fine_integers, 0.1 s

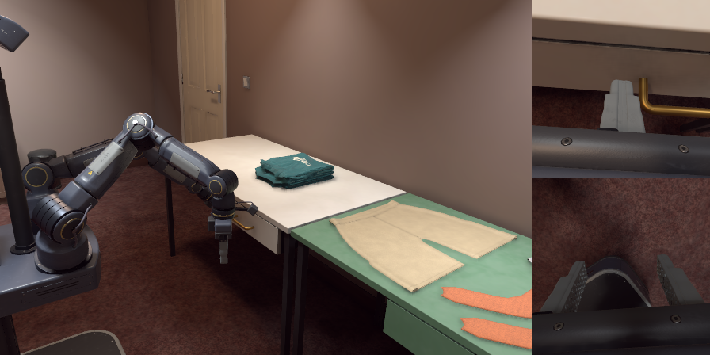R 463 -430 861, 0 0 -100, -50 -87 0, 70. L 785 133 724, 75 1 -66, 1 -100 0, 0. Base. Camera -54 -1399 1491, 53 78 -33, 83 -56 2
46296,-43019,86143,-30326,8106,-4,6990,78478,13316,72436,-28579,-69,-12928,0,0,0,0

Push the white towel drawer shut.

46271,-43031,86158,-30326,8103,-9,6990,75638,13782,73178,-28805,30,-12583,1800,16,-1,-5
